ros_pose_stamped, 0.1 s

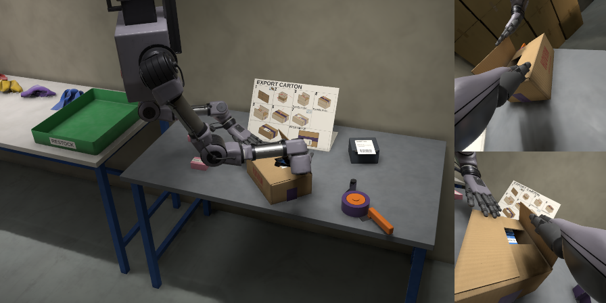R 515 -96 907, -6 40 -92, 41 84 34, 33, tips 56 104 75, 31 150 88, 5 153 101, -20 144 97, -44 122 85. L 351 152 852, 13 -11 -99, -68 72 -17, 30, tips 55 -104 74, 30 -144 97, 5 -155 100, -20 -145 98, -45 -123 84. Base. Camera 96 -1679 2043, 8 84 -54, 99 -14 -7
right_pose: {position: {x: 0.5146, y: -0.0959, z: 0.9069}, orientation: {x: -0.202, y: -0.958, z: -0.193, w: 0.071}}
right_gripper: {position: 0.0330}
right_thumb: {thumb_x: 0.0556, thumb_y: 0.1037, thumb_z: 0.0748}
right_index: {index_x: 0.0312, index_y: 0.1501, index_z: 0.0877}
right_middle: {middle_x: 0.0050, middle_y: 0.1533, middle_z: 0.1015}
right_ring: {ring_x: -0.0201, ring_y: 0.1441, ring_z: 0.0974}
right_little: {little_x: -0.0443, little_y: 0.1219, little_z: 0.0852}
left_pose: {position: {x: 0.3505, y: 0.1521, z: 0.8520}, orientation: {x: -0.369, y: 0.926, z: -0.074, w: 0.038}}
left_gripper: {position: 0.0303}
left_thumb: {thumb_x: 0.0553, thumb_y: -0.1041, thumb_z: 0.0742}
left_index: {index_x: 0.0303, index_y: -0.1436, index_z: 0.0967}
left_middle: {middle_x: 0.0050, middle_y: -0.1553, middle_z: 0.0995}
left_ring: {ring_x: -0.0201, ring_y: -0.1448, ring_z: 0.0980}
left_little: {little_x: -0.0446, little_y: -0.1233, little_z: 0.0841}
base: {forward: 0.0000, left: 0.0000, turn_left: 0.000}

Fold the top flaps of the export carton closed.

right_pose: {position: {x: 0.4852, y: -0.1035, z: 0.8818}, orientation: {x: -0.198, y: -0.959, z: -0.194, w: 0.049}}
right_gripper: {position: 0.0293}
right_thumb: {thumb_x: 0.0560, thumb_y: 0.1040, thumb_z: 0.0750}
right_index: {index_x: 0.0301, index_y: 0.1435, index_z: 0.0966}
right_middle: {middle_x: 0.0050, middle_y: 0.1523, middle_z: 0.1025}
right_ring: {ring_x: -0.0202, ring_y: 0.1441, ring_z: 0.0974}
right_little: {little_x: -0.0447, little_y: 0.1217, little_z: 0.0856}
left_pose: {position: {x: 0.3445, y: 0.1541, z: 0.8429}, orientation: {x: -0.370, y: 0.928, z: -0.048, w: 0.020}}
left_gripper: {position: 0.0156}
left_thumb: {thumb_x: 0.0544, thumb_y: -0.1043, thumb_z: 0.0742}
left_index: {index_x: 0.0295, index_y: -0.1390, index_z: 0.1016}
left_middle: {middle_x: 0.0050, middle_y: -0.1434, middle_z: 0.1115}
left_ring: {ring_x: -0.0201, ring_y: -0.1423, ring_z: 0.0983}
left_little: {little_x: -0.0444, little_y: -0.1236, little_z: 0.0841}
